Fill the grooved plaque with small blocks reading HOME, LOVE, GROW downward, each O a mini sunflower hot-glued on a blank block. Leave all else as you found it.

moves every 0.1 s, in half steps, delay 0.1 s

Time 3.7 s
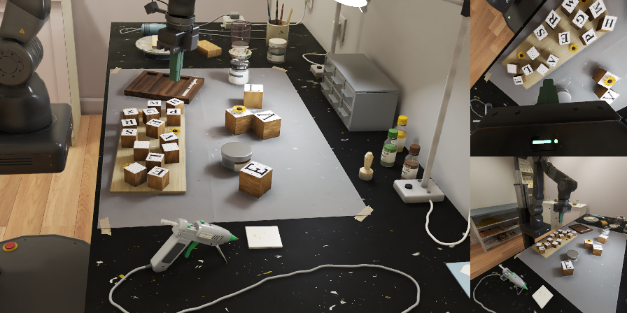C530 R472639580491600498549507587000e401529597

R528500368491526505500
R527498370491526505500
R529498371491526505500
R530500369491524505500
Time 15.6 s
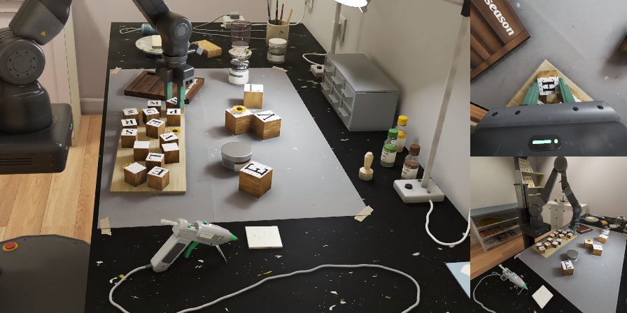C530 R466682641500600500577500436037e422544631

R500438500
R499432506
R498436519500496500500
R500456548500488500500
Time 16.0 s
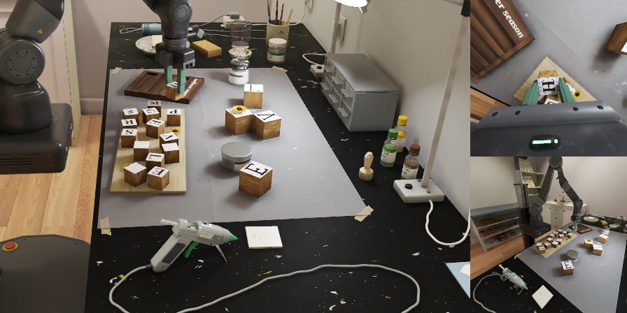C530 R466669642500600500577500436037e414538626

R501478577500482500500
R501494601500478500500
R502498615502476501500
R502500619502474501500
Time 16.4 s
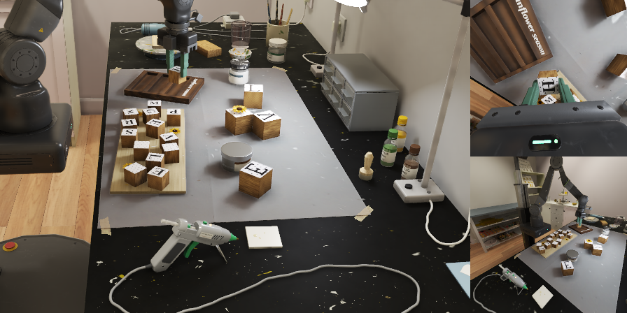C530 R467665661500600499585500448037e410538630

R502500619502472501500
R502498619503472499500
R502498615501474498500
R500504598500478500500
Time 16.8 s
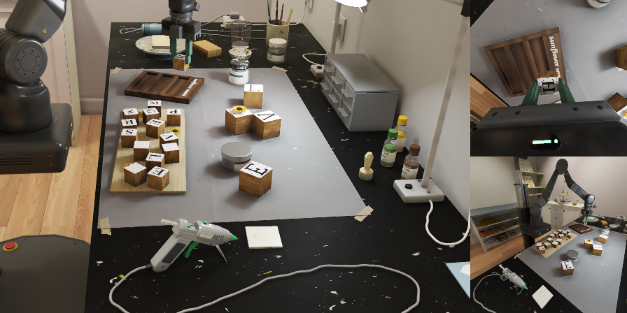C530 R467665687500600500594500466037e412544644

R500510579502484501500
R501522547503490499500
R500532520
R498528504502498501500
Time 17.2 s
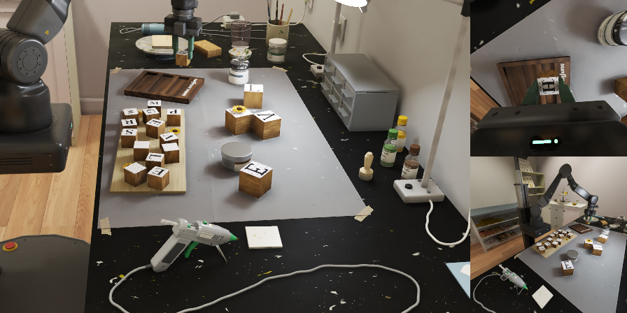C530 R468669702500600500597500477037e413551654

R498516499
R500506496500500500500
R500502496
hold
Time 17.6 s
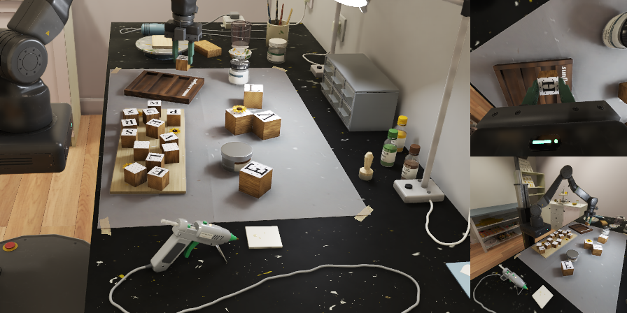C530 R468672702500600500597500477037e414553656

hold
hold
R496510494
R495522491
R496530494502500510500
